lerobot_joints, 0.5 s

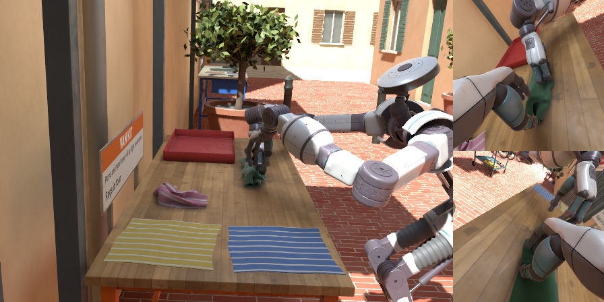R joints 112 38 -68 96 103 -73 -39, 738 -32 871, 0 2 -100, -5 100 2, 47, tips 21 25 153, 30 91 154, 6 93 154. L joints 114 50 -63 105 91 -70 -8, 757 134 943, 3 -2 -100, -51 86 -3, 54, tips 21 -21 153, 30 -95 155, 5 -95 155. Torso joints 272. Base. Camera 881 1901 1459, 0 -97 -26, -100 -2 4
{"right_j1.pos": 112.1, "right_j2.pos": 38.4, "right_j3.pos": -68.2, "right_j4.pos": 96.5, "right_j5.pos": 103.3, "right_j6.pos": -73.1, "right_j7.pos": -38.8, "right_grip.pos": 39, "right_thumb_x.pos": 21.3, "right_thumb_y.pos": 25.2, "right_thumb_z.pos": 152.9, "right_index_x.pos": 29.7, "right_index_y.pos": 91.3, "right_index_z.pos": 154.4, "right_middle_x.pos": 5.8, "right_middle_y.pos": 93.3, "right_middle_z.pos": 154.3, "left_j1.pos": 113.6, "left_j2.pos": 50.2, "left_j3.pos": -62.6, "left_j4.pos": 105.0, "left_j5.pos": 90.7, "left_j6.pos": -70.1, "left_j7.pos": -7.6, "left_grip.pos": 45, "left_thumb_x.pos": 20.8, "left_thumb_y.pos": -20.9, "left_thumb_z.pos": 153.5, "left_index_x.pos": 30.0, "left_index_y.pos": -95.0, "left_index_z.pos": 154.8, "left_middle_x.pos": 5.5, "left_middle_y.pos": -95.2, "left_middle_z.pos": 154.8, "t1.pos": 271.6, "forward.pos": 0.0, "left.pos": 0.0, "turn_left.pos": 0.0}

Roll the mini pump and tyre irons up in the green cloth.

{"right_j1.pos": 112.6, "right_j2.pos": 38.3, "right_j3.pos": -69.2, "right_j4.pos": 96.6, "right_j5.pos": 103.7, "right_j6.pos": -72.1, "right_j7.pos": -38.6, "right_grip.pos": 13, "right_thumb_x.pos": 22.1, "right_thumb_y.pos": 43.0, "right_thumb_z.pos": 150.1, "right_index_x.pos": 29.7, "right_index_y.pos": 78.1, "right_index_z.pos": 152.8, "right_middle_x.pos": 5.9, "right_middle_y.pos": 82.8, "right_middle_z.pos": 152.8, "left_j1.pos": 113.8, "left_j2.pos": 50.2, "left_j3.pos": -62.6, "left_j4.pos": 105.0, "left_j5.pos": 90.8, "left_j6.pos": -70.2, "left_j7.pos": -7.5, "left_grip.pos": 46, "left_thumb_x.pos": 21.0, "left_thumb_y.pos": -21.4, "left_thumb_z.pos": 153.5, "left_index_x.pos": 30.0, "left_index_y.pos": -94.8, "left_index_z.pos": 154.8, "left_middle_x.pos": 5.5, "left_middle_y.pos": -95.3, "left_middle_z.pos": 154.8, "t1.pos": 270.0, "forward.pos": 0.1, "left.pos": 0.0, "turn_left.pos": 0.0}
